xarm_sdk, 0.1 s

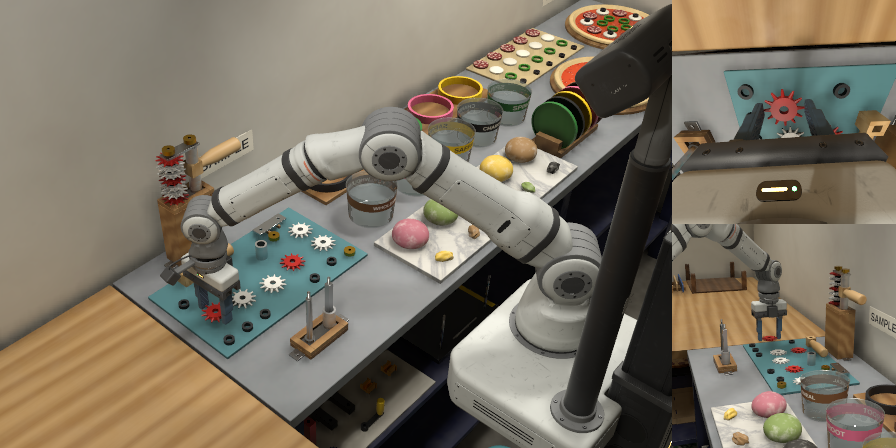R 574 401 45, 0 0 -100, 100 5 0, 55. Base. Camera -379 1094 1190, 53 -57 -63, -74 -68 0
arm.set_servo_cartesian([573.9, 401.2, 45.1, -179.7, 0.0, 92.9])
arm.set_gripper_position(428)
base.move(0.0, 0.0, 0.0)

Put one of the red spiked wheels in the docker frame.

arm.set_servo_cartesian([538.1, 382.8, 85.7, -179.7, 0.1, 92.6])
arm.set_gripper_position(402)
base.move(0.1, 0.0, 0.0)
